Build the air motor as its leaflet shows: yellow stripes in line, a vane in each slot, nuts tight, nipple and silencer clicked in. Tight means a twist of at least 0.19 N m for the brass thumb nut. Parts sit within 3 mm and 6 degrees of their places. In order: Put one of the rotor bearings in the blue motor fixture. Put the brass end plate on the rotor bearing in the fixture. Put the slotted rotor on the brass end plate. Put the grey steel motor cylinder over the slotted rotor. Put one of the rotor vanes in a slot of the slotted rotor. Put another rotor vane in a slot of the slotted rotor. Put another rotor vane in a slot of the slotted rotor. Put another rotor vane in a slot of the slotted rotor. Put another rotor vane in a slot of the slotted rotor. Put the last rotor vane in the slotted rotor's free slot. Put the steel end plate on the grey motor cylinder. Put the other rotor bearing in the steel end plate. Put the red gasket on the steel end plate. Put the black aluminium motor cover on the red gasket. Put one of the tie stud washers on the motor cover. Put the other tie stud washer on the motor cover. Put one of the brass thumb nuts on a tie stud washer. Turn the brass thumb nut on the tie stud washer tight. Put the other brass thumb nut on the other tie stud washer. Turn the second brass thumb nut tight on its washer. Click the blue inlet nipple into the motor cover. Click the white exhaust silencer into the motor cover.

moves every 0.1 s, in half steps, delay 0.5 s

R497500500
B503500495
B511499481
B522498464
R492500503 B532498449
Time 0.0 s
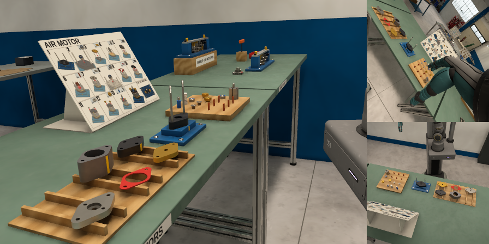C517 R595487503500600500401500512081t513490603i518589604m503590605e608455428

B537497440
B539497436
B537497439
B532497448
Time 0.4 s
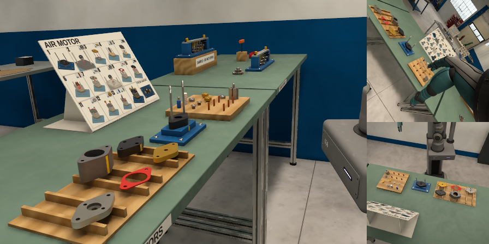C517 R595486505500600500402500518081t513490603i518589604m503590605e604455429

B524498461
B513499479
hold
hold
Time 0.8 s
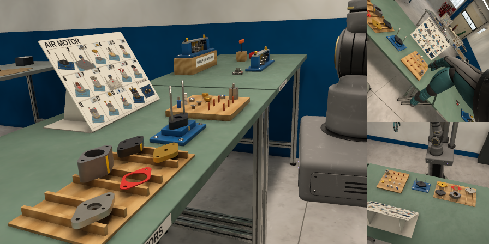C517 R596486513500600500407500537081t513490603i518589604m503590605e591455436

hold
hold
hold
hold
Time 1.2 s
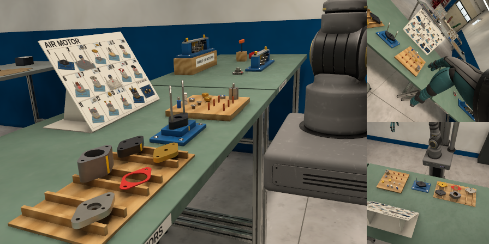C517 R597487515500600500409500542081t513490603i518589604m503590605e586455440

hold
hold
hold
hold
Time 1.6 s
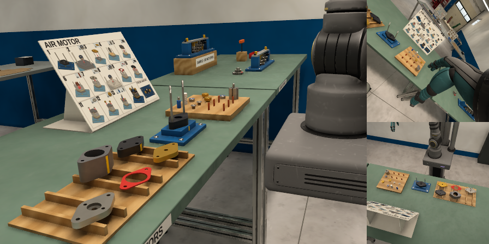C517 R597486515500600500409500542081t513490603i518589604m503590605e586455440

hold
hold
R497500502
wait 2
R495500504
R487506512
R469518528
R443534550
R414550569500500503500
R384564582e492506536
R356576585e484508542
R333586580e472510543
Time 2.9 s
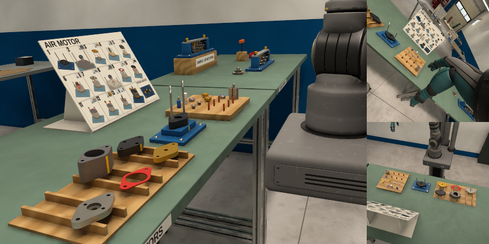C517 R595488517500600500409500542081t513490603i518589604m503590605e586455440

R320590567e467512542
R317590549502500499500e460512540
R326584531e457510532
R346572515502498499500e459510526
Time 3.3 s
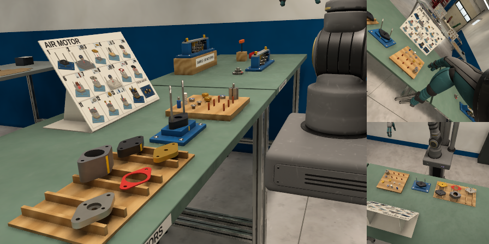C517 R579497529499600499409499542081t513490603i518589604m503590605e586456446

R378558504e466508518
R417540500
R453522498503500500500
hold
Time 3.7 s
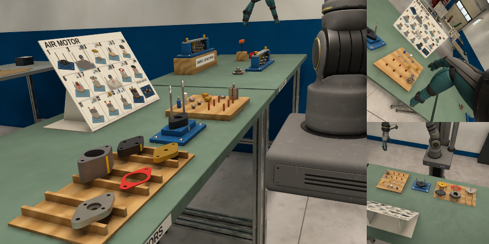C517 R555509537499600499409500542081t513490603i518589604m503590605e580458452

hold
hold
R498500501
hold
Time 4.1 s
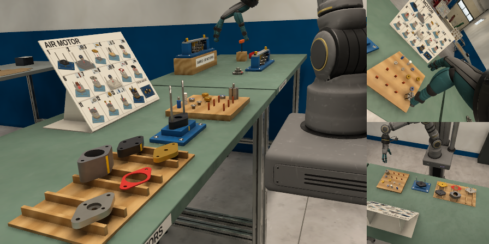C517 R535519538500600499409500541081t513490603i518589604m503590605e576459455

R489508506t500505501i500495501m500495500
R470526513t500510501i500490501m500489500
R444552525t500511501i500488501m500488500
R416580538t500513500i500488500m500488500
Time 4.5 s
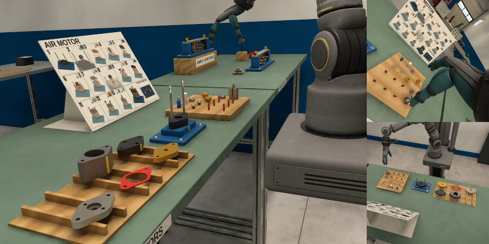C517 R534519538500600500409500541081t513490603i518589604m503590605e575459455

R398602547t500512500i500489500m500488500
R388618551t500512500i500489500m500488500
R392626546t500511500i500490500m500489500
R406634541t500511499i500494499m500497499
R428630531t500499500i500499500m500499500
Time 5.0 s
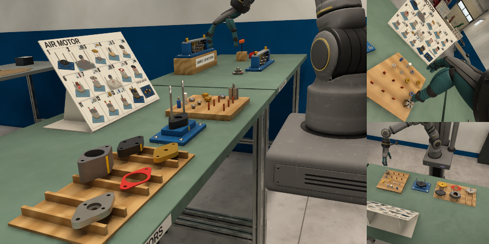C517 R529524540500600500409500541066t513500605i518578606m503579605e573462460

R456614521t500501500i500498500m500498500
R477584510t501514497i500489498m500493499
R492550503t500501500i500498500m500499500
Rt500507499i500495500m500497500
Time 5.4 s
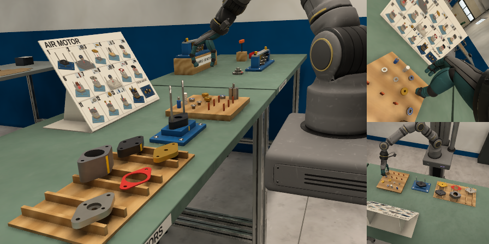C517 R510545549500600499409500541037t513515604i518564605m504565605e564473473

Rt499494501i500505501m500501501
hold
hold
hold
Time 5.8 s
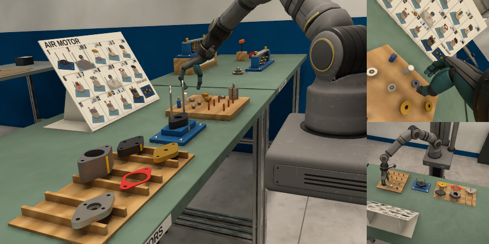C517 R505560551500600500409500541026t513521604i518558605m504561605e561482479

hold
hold
hold
hold
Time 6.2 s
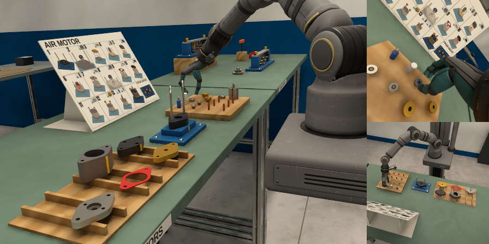C517 R505562551500600500409500541031t512518604i518561605m503562605e561482479

hold
hold
hold
R500520497499500498500
R500536497
R500536497
R500522500
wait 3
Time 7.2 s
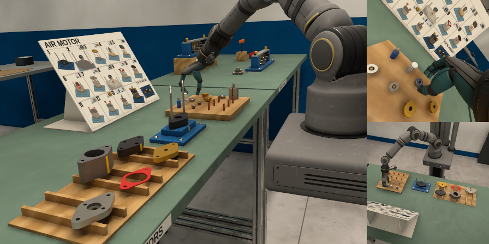C517 R505565551500600500409500541032t512517604i518562605m503562605e561483480

Rt501503500i500497500m500497500
Rt501508500i500491500m500491500
Rt500512500i500488500m500487500
Rt500511500i500489500m500492500
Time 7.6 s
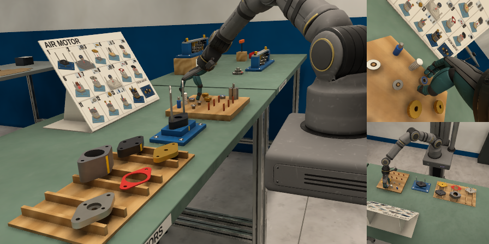C517 R505567551500600500409500541032t512517604i518562605m503562605e561484481

Rt500503499i500498499m500499499
Rt501506498i500497498m500499498
Rt501510496i499495497
Rm500497499
Rt501510497i499493498m500496499
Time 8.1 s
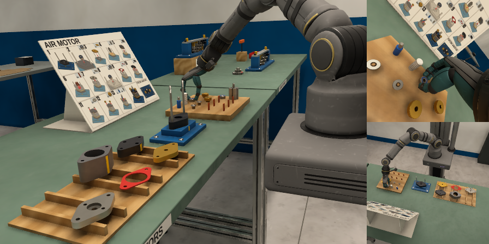C517 R505567551500600500409500541016t513524605i518553606m503553606e561484481

Rt501509498
hold
R500502500
hold
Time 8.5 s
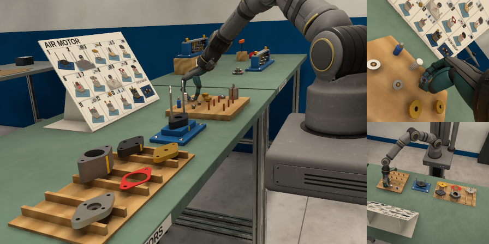C517 R505567551500600500409500541015t513526604i517553605m503553605e561484481

R499486498
R499460496
R496428478
R492402449t501508498i500495499m500497499
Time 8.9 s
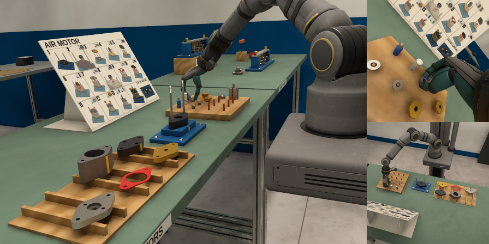C517 R505567551500600500409500541014t513526604i517552605m503553605e561484481

R487396412
R483404380
R479414358
R477422350
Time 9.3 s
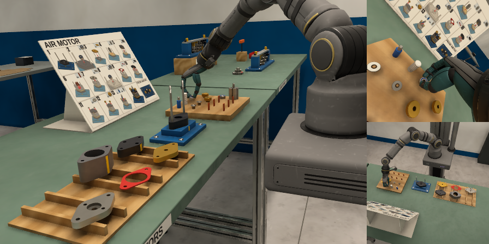C517 R505560549500600500409500541010t513528604i517550604m503551605e561481479

R475426344
R477430342
R476440338
R477456335
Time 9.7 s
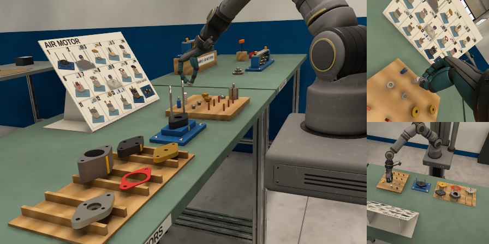C517 R502544531500600500409500541010t513528604i517550605m503551605e564467464

R475478334
R476500338
R481530367
R487564412
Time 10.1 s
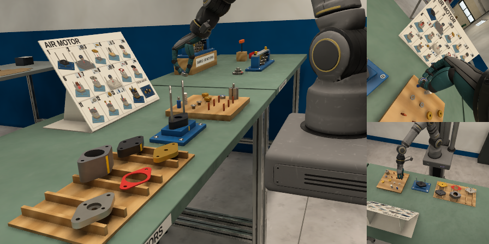C517 R499535509500600500409500542010t513528604i517550605m503551605e569457445

R492590456
R495606484t500504499i500497499m501498500
R498604494t499494503i501503502m500500502
R502596499t499495502i500503501m500502501
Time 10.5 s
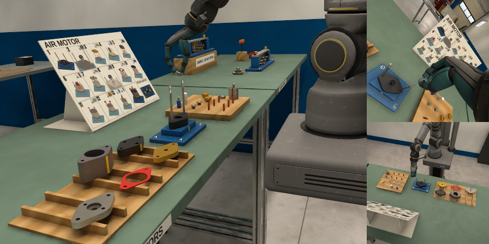C517 R495533483500600500409500542009t513528604i517550605m503551605e577454431

R503574500t499501500i500499500m500499500
Rt499499501i500500501m500499500
R501518502
hold
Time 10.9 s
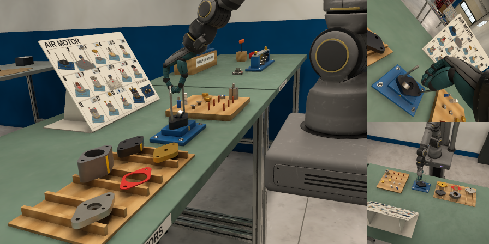C517 R494551477500600500409500541002t514533603i518547604m504548605e572455435

Rt500499500
hold
hold
hold
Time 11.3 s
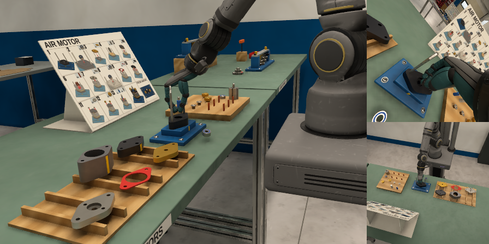C517 R494558477500600500409501541004t513532604i518548605m503548605e568456441

hold
hold
hold
R498472501t500495500i500505499m500506500
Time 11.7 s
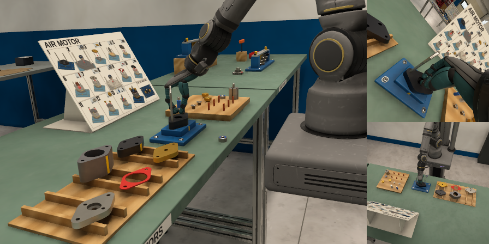C517 R494558477500600500409500541004t512531604i518548606m503548605e568456441

R498442501t500489500i500511499m500511500
R500406500t500486500i500514500m500513500
R504388499500498500500
R516386495499482498500t500494500i500505500m500505500
R530398487499462498500
R544430475499438498500
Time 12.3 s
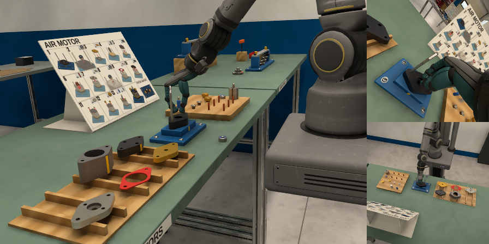C517 R494553477500600500409500541017t512525604i518554605m503555605e569456438

R555460466500418500500
R560484463498406501500
R563498460500402503500
R564514459498400501500
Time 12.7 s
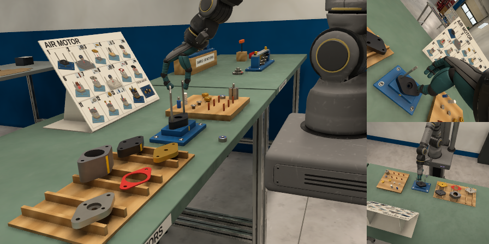C517 R497535476501600500405501530033t512516604i518562605m503562605e578454430

R566532461498402501500
R561570464498408501500
R556606468498414501500
R550636470497424500500
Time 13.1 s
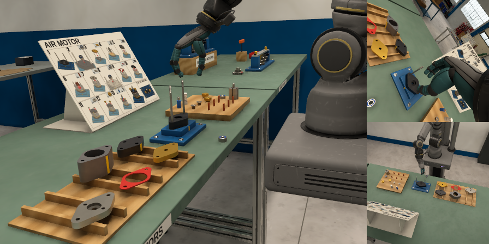C517 R506532470501600500401501488033t512516604i518562605m503562605e583454428

R544646475499436498500
R533630480499454498500
R522602489500472500500
R511564494500486500500
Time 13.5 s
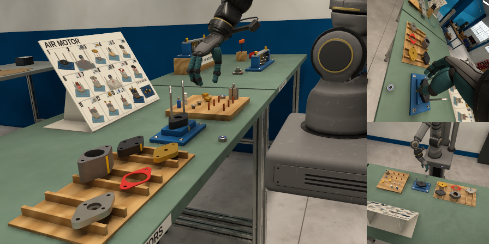C517 R516541464500600501420501440033t512516604i518562605m503562605e579454432

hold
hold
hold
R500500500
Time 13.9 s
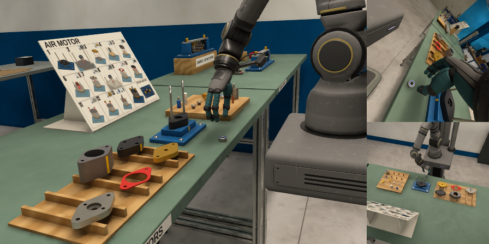C517 R522563461500600500441500419033t512516604i518562605m503562605e566457443

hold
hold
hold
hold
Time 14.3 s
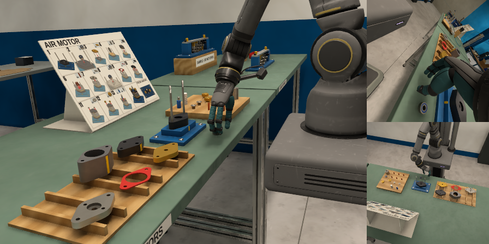C517 R522567461500600500443500418033t512516604i518562605m503562605e564458446

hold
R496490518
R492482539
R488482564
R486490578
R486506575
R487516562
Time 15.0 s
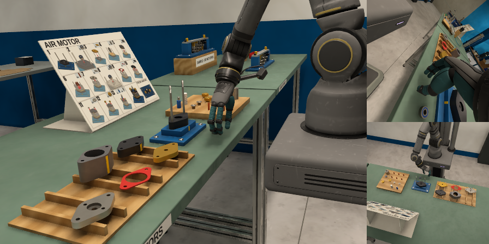C517 R522567460500600500443500418033t512516604i518562605m503562605e564458446

R493516540
hold
R499504508
hold
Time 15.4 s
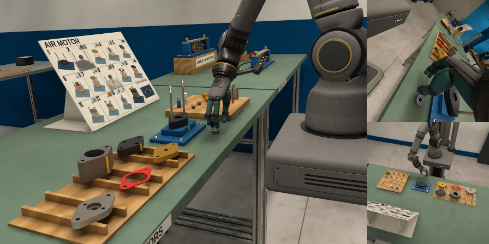C517 R520565472500600500443500418033t512516604i518562605m503562605e561461450

hold
hold
hold
hold
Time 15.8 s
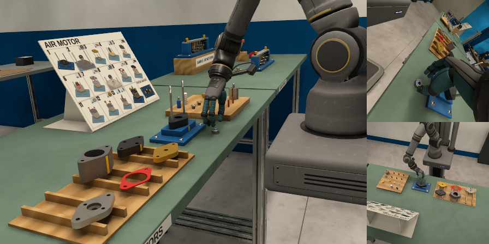C517 R519567476501600500443500418033t512516604i518562605m503562605e558463454

hold
R500520500500498500500
R500538500
R500536500
R500522500
R500508500501500502500
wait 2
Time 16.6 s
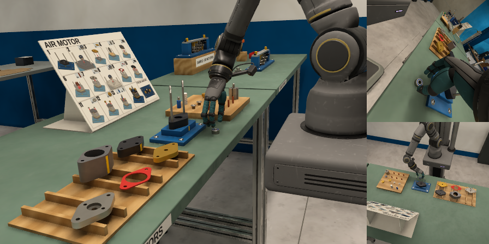C517 R519569476500600500444500417033t512516604i518562605m503562605e557464455

hold
Rt500506500i500495500m500495500
Rt500512500i500490500m500489500
Rt500513500i500489500m500488500
